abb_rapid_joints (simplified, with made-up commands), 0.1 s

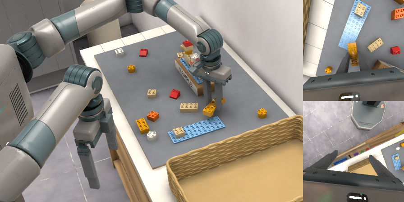R joints 114 39 -87 115 -65 98 -102, 494 -169 1039, 0 0 -100, 0 100 0, 128. L joints 103 49 -116 86 99 -75 101, 664 389 803, 1 1 -100, -92 38 0, 30. Torso joints 578. Base. Camera 967 -985 1931, -29 74 -61, 95 27 -13
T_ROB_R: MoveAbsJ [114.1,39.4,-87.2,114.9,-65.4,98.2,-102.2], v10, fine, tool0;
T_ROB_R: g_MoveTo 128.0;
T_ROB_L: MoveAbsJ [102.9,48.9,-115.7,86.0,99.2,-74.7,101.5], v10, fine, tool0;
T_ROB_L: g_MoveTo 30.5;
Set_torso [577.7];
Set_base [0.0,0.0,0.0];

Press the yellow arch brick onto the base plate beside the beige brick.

T_ROB_R: MoveAbsJ [114.1,39.5,-87.2,115.0,-65.4,98.2,-102.2], v10, fine, tool0;
T_ROB_L: MoveAbsJ [103.0,48.1,-114.3,94.6,97.6,-74.9,89.1], v400, fine, tool0;
T_ROB_L: g_MoveTo 0.0;
